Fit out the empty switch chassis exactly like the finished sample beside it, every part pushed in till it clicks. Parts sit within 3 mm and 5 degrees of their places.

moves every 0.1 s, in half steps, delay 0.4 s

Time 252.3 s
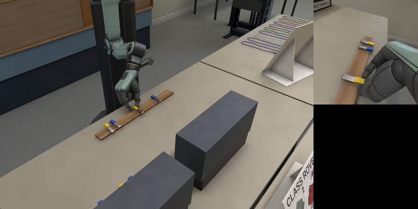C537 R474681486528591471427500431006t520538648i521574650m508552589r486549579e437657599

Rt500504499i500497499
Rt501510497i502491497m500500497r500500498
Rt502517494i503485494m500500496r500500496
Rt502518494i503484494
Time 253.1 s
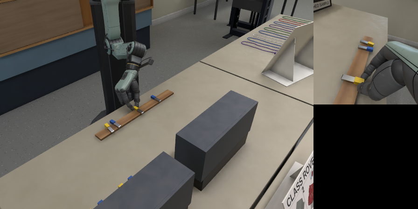C537 R474681487528591471427500431001t520540648i522568650m508552586r487549576e437657599

R515452479m500500496r500501497
R532456451
R544460431t503518495m500500497r500501497
R549462422500502500500
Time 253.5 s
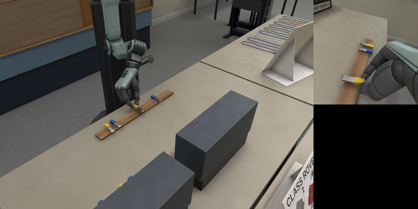C537 R474678486528591470427500432000t519541648i522567650m508553582r487549573e438657598

R550462421m500501498r500501498
R551462423
R551462423
R549464422
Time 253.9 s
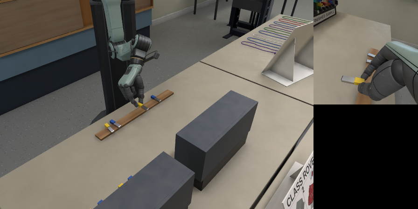C537 R481668475528591470427500432000t519541648i522568650m508553577r486550569e445656585

R549464422498502499500
R549464422
R549464422
R549462422
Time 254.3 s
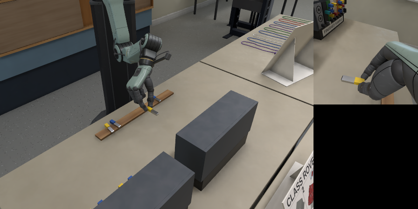C537 R493660458527592470426500432001t519541649i522568650m508554576r486551568e457651566

R547464426498502499500
R544468431
R541478443
R536488456
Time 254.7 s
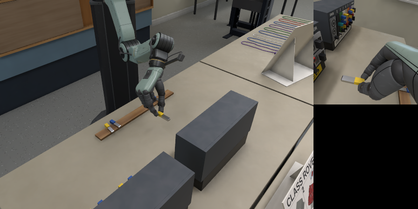C537 R504652440527591470426500433001t519541649i522568650m508554576r486551568e467642549

R528494470
R521498480
R513500489
R507500497
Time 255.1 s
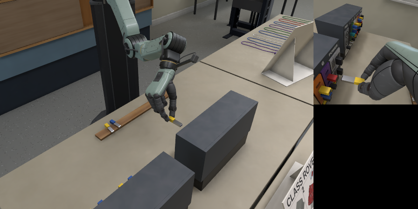C537 R513646426527591470425500434001t519541649i522568650m508554576r486551568e476630536

hold
hold
hold
R502500497499502497500
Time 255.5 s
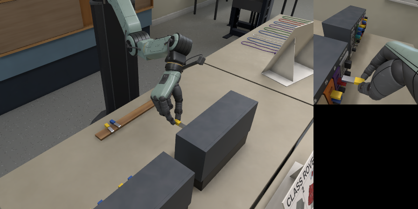C537 R517646422527591469425500434001t519541649i522568650m508554576r486551568e479625532

R506500494499504497500t504517494r500501499
R509500494501504498500
R508500495501504498500
R506498494
R506498494
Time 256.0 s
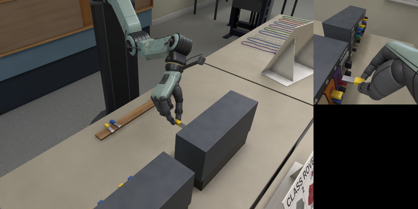C537 R518646422528591469425500434001t519541649i522568650m508554576r486551568e479625532

R506500494
R508500495
hold
R506500494
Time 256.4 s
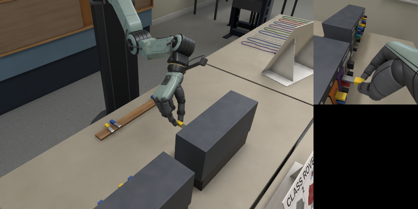C537 R519646421528591468423501436001t520541648i522568650m508554576r486552567e480622530

hold
hold
R498500503
R491500511
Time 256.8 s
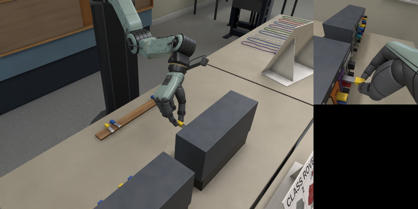C537 R520646420528591469423501436001t519541648i522568650m508554576r486552567e481622530

R486502512
R486500512
R490498508
hold
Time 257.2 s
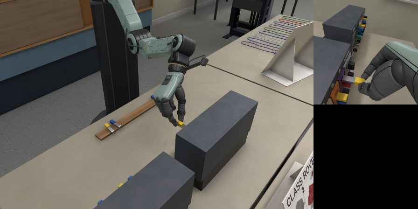C537 R520646421528591468423501436001t519541648i522568650m508554576r486552567e481622530

R500502500
hold
R500500500
R504500498500498500500
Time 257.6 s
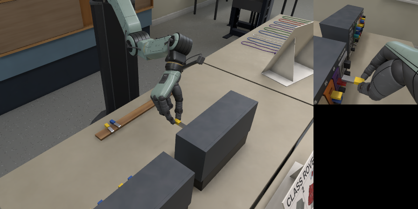C537 R517646423528591468423501436001t520541648i522568650m508554576r486552567e479625532

R509500494497496501500
R510500492
R510500492499498502500
R509498494
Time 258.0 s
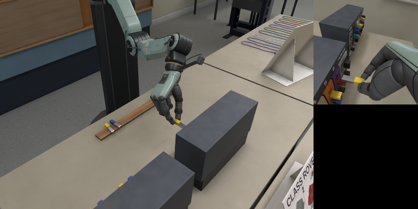C537 R517646423528591468423501436001t520541648i522568650m508554576r486552567e479625532

R506498494
R506498494498500499500
R505500496
R502500497
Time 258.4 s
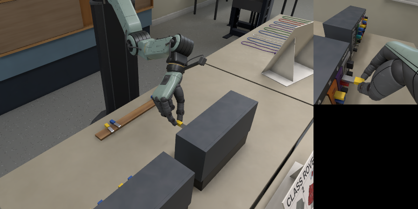C537 R519646421528591468424500434001t520541648i522568650m508554576r486552567e480624531

hold
hold
hold
R508500495
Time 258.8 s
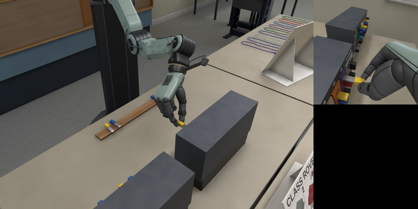C537 R520646420528590468425500434001t520541648i522568650m508554576r486552567e481623531

R513500489
R515498486
R515498486
R518500485
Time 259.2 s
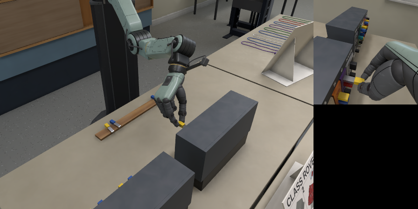C537 R521646420528590468425500434001t520541648i522568650m508554576r486552567e481622530

R518500485
R517500487
R513502489
R512500491
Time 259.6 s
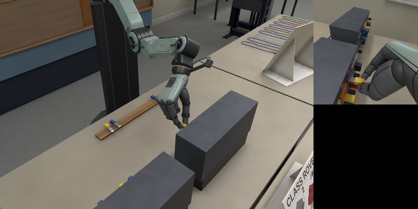C537 R524646417528591468424500434001t519541648i522568650m508554576r486552567e483619528

R510500492t506517495
R509500494
hold
hold
